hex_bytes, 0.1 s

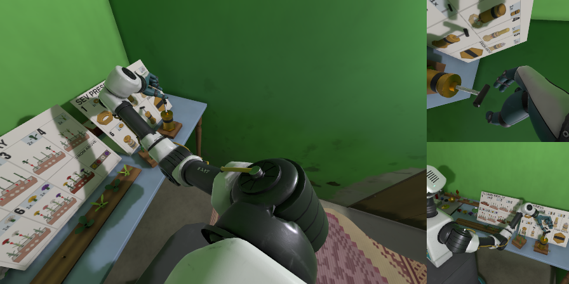R -203 390 612, 64 63 45, -59 3 81, 50, tips 15 15 125, 24 80 126, 6 79 126, -10 40 66, -21 39 59. Base. Head -56 47. Camera 624, 5 75 66, 100 -7 0

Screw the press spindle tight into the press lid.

8088007FF72F8A76B09FF80181A80080083B80080081D7FF800800800800800800800800800800800
